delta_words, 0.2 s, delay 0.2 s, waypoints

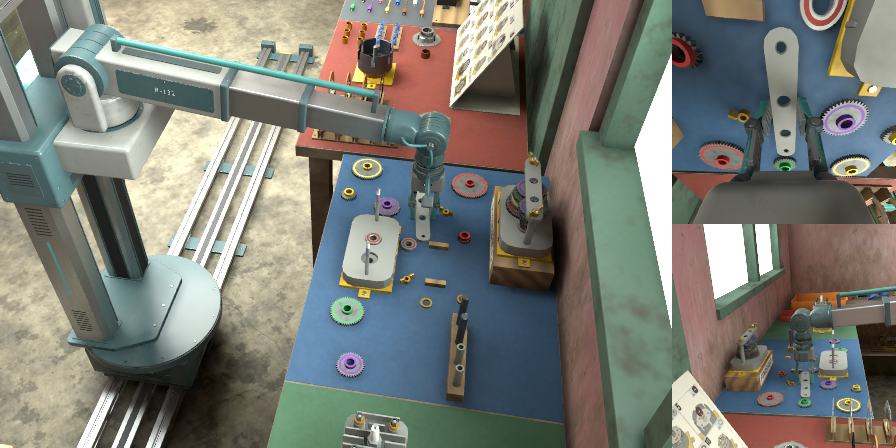R 200 1118 1131, 0 100 0, -100 0 6, 32. Camera 1134, 0 72 70, 100 0 0

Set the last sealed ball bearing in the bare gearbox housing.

R right 0 cw 1 open 9
